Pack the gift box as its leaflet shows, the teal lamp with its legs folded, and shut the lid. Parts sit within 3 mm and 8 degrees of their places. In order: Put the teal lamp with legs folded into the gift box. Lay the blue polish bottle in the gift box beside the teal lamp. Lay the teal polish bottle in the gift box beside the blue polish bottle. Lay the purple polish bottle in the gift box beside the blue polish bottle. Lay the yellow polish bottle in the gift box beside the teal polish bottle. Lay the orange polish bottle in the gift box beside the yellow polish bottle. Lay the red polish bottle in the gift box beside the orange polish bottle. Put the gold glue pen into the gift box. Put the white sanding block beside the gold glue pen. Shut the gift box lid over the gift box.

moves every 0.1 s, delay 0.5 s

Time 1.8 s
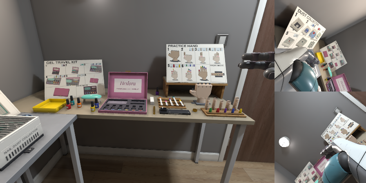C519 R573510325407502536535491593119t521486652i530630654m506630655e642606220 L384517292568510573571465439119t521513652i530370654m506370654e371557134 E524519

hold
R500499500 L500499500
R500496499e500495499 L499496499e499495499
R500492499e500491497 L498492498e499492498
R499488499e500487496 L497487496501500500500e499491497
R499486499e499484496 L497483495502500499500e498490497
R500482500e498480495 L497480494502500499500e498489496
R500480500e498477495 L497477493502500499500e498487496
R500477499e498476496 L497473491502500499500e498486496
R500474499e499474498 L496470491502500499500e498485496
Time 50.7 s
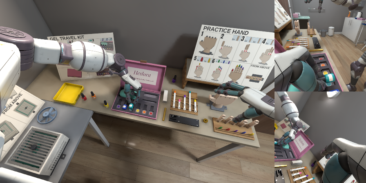C555 R600621321479591537455458579119t521486652i530630654m506630655e646607173 L495673354491584446401500517001t522457653i524426654m509444579e400566338 E513554

hold
Lt501492498i501508498
L500501499t500497499i500503499
Lt500501500i500500499
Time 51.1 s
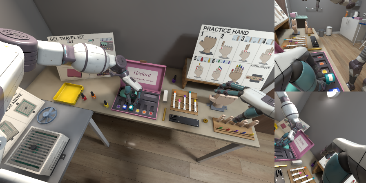C555 R600621320479591537455458579119t521486652i530630654m506630655e646607173 L495676353489584446402500520001t522457653i524426654m509444579e401568338 E513554

Li500499500
Lt500501500
Lt500502500i500499500
Lt500504500i500498499
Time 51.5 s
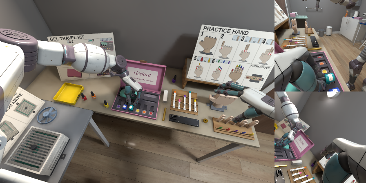C555 R600621321479591537455458579119t521486652i530630654m506630655e646607173 L495676353489584446402500520001t522456653i524426655m509444579e401569338 E513554

Lt500506500i499497499
hold
Lt500506501i500500501
hold
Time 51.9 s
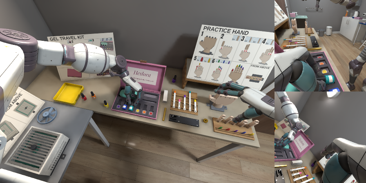C555 R600621320479591537455458579119t521486652i530630654m506630655e646607173 L495676353489584446402500520003t522457653i524423655m509444579e401569338 E513554

L500501500
hold
hold
Rm500499500 Lt499502500
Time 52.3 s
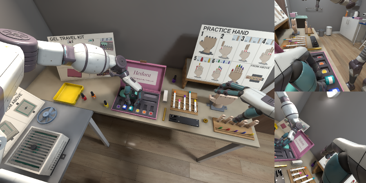C555 R600621320479591537455458579119t521486652i530630654m506630655e646607173 L495676353489584446402500520009t523461653i523421654m509444579e401569338 E513554

Ri497500500m500482500 Lt498502500
Ri494500500m500450485
Ri493500499m502433457 Lt498501501
Ri494500499m503446442
Rm503474455
Ri499500500 Lt498501500
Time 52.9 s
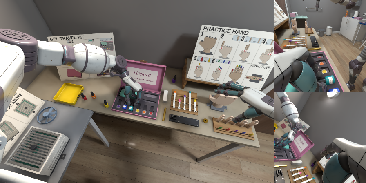C555 R600621321479591537455458579119t521486652i529630654m506626655e646607173 L495676353489584446402500520010t523463653i524422655m509444579e401569338 E513554

Rm500498494
Lt497500500
R498503503501499499500t500502501i500491502m500500499 L498497499t497502500i500499500m500500501
R493511512503497495500t500506501i500487502 L494482499501498499500t496507500i499495500m500499504
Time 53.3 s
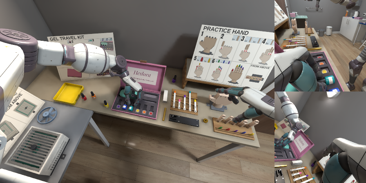C555 R600621321479591537455458579087t521486652i522629653m508558606e646607173 L495676353489584446402500520009t523463653i524422655m509444579e401569338 E513554

R487520522506495490500t500509501i500486501 L489464500502496499500t499508500i499494500m500501508e473475493
R480527532509492485500t500511501i500488500e498517532 L483448501504495498500t501505500i499495500m500501505e463463488
R475532539510489482500t500511501i500490500e494524540 L478441499505493497500m499501508e453461479
R472526545513488482500i500490500e491526545 L469442498507488497500i500499500m499501506e442463466
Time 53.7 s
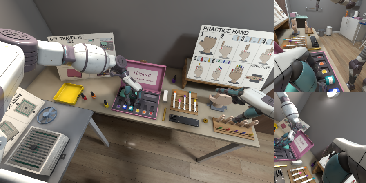C555 R600622321479591537454458578084t522486652i522628653m508554594e646607173 L495676353489584446402499520009t521463653i524422655m509444579e401568338 E513554

R469519546514487483500t500504498i500489500e489525546 L460449497508485496500m500500506e436465455
R467514543513488484500t500506499i500489500 L454461496510483495500e435472445
R467512539511489484500t500509500i500489500 L451473496512481494500m500500502e437483435
R467512535509490483500t499510500i500489500 L449481495513480494500e441493427
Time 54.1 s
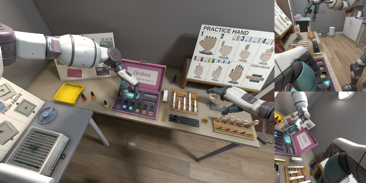C555 R594631332490589544441459569065t522497655i522612654m509554593e646611182 L490659353493586450401500514019t520469653i523416655m509445586e391559335 E513554

R467513533507491482500t500511500i501489500 L448484496513480494500e448497423
R472517531506494483500t500511500i501489500 L448488495513480494500
R481517530507496486500t500511500i500495500 L448489495514479494500
R488519528507498489500t500511500i500496500 L446490494514479495500
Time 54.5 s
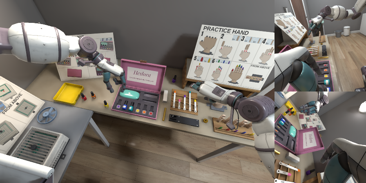C555 R580639353503579562418467547048t522507653i522597655m509554593e639624206 L471639352511594467401507488019t521470653i523415655m509446592e358542309 E513554

R494520526507500491500t500511500 L444488494514479495500
R497520525507502492500t500511500 L443485495514479494500e484504414
R498521525508502492500t501503499i501494499m500500499 L446481495512482495500e491507420
R497521526508502492500t500499500i500500501m499500500 L453477496509487496500e497509433
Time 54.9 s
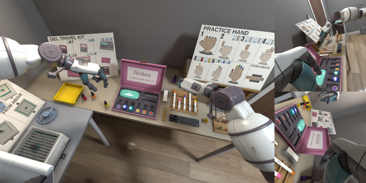C555 R569646368515569571408484536029t521520653i523584655m509554593e631631221 L449633351526596492410521461019t521470653i523415655m508446593e339542274 E513554

R497521527508502492500t500501500i500501500m499500500 L464479498506491498500e501509452
R498522526507501492500t500504500i500498500m500500499 L476485500503494499500e502507470
R499520524507501493500t500501500i500501500m501500500 L489492501e501503486
R499515519506501494500t500502500i500501500 Le500500497
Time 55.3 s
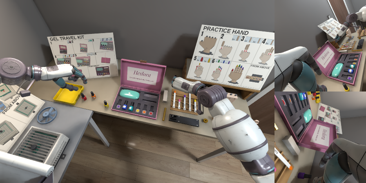C555 R566654379524559577407492535016t521532653i523582655m509554593e623636228 L425626350531593520427537442019t521470653i523415655m508446593e332544238 E513554

R499509509m500500501
R501502502501501499500
hold
hold
